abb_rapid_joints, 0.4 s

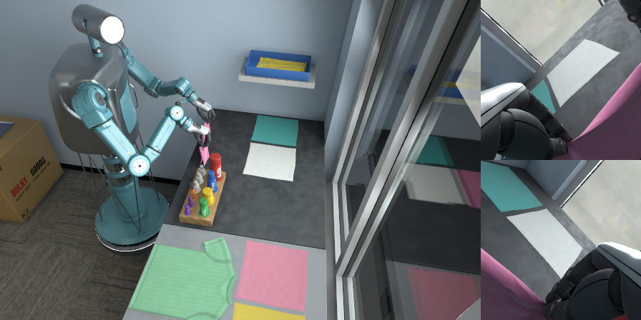R joints 30 18 -42 117 -2 -96 49, 476 -114 141, 7 0 -100, 99 -11 7, 0, tips 15 40 125, 21 53 126, 4 49 124. L joints 33 16 -41 112 9 -85 32, 490 70 141, 7 -2 -100, -97 25 -7, 0, tips 8 -49 122, 17 -55 126, 4 -62 125. Torso joints 328. Base. Camera 529 -1372 1193, 7 73 -68, 100 -8 2
T_ROB_R: MoveAbsJ [30.1,17.6,-41.8,117.5,-1.8,-95.7,49.4], vmax, fine, tool0;
T_ROB_R: g_MoveTo 0.0;
T_ROB_R: Set_thumb [15.4,40.4,124.7];
T_ROB_R: Set_index [21.1,52.7,126.0];
T_ROB_R: Set_middle [4.2,49.4,124.3];
T_ROB_L: MoveAbsJ [32.7,16.0,-40.9,112.3,9.5,-84.8,32.2], vmax, fine, tool0;
T_ROB_L: g_MoveTo 0.0;
T_ROB_L: Set_thumb [8.2,-49.4,121.5];
T_ROB_L: Set_index [17.1,-54.8,125.6];
T_ROB_L: Set_middle [3.5,-62.0,125.3];
Set_torso [328.3];
Set_base [0.0,0.0,0.0];

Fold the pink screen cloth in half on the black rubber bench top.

T_ROB_R: MoveAbsJ [29.4,17.7,-42.2,119.7,-2.1,-97.2,49.3], vmax, fine, tool0;
T_ROB_R: Set_thumb [18.1,68.6,111.2];
T_ROB_R: Set_index [19.2,32.1,116.3];
T_ROB_R: Set_middle [4.8,42.9,120.6];
T_ROB_L: MoveAbsJ [31.1,16.6,-41.0,115.9,8.5,-87.1,33.4], vmax, fine, tool0;
T_ROB_L: Set_thumb [18.2,-70.2,110.9];
T_ROB_L: Set_index [19.9,-35.0,116.5];
T_ROB_L: Set_middle [4.0,-54.0,121.8];
Set_base [0.1,0.0,0.0];
